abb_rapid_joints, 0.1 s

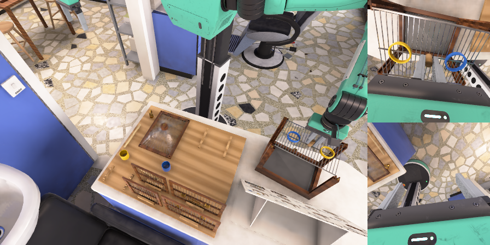R joints 105 70 -92 119 -80 98 -130, 475 -347 469, 0 0 -100, 0 -100 0, 110. L joints 68 117 -98 108 91 -61 -3, 234 688 252, -1 -1 -100, 11 -99 0, 15. Torso joints 886. Base. Camera 840 585 930, -44 -39 -81, -65 76 -2
T_ROB_R: MoveAbsJ [104.8,69.5,-92.3,119.3,-79.8,97.5,-129.6], vmax, fine, tool0;
T_ROB_R: g_MoveTo 110.0;
T_ROB_L: MoveAbsJ [68.1,116.5,-98.4,108.2,91.0,-60.9,-3.0], vmax, fine, tool0;
T_ROB_L: g_MoveTo 14.6;
Set_torso [885.9];
Set_base [0.0,0.0,0.0];

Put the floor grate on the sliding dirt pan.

T_ROB_L: MoveAbsJ [68.0,116.2,-98.9,108.0,90.9,-60.3,-2.9], vmax, fine, tool0;
T_ROB_L: g_MoveTo 0.7;
Set_base [0.1,-0.1,0.0];
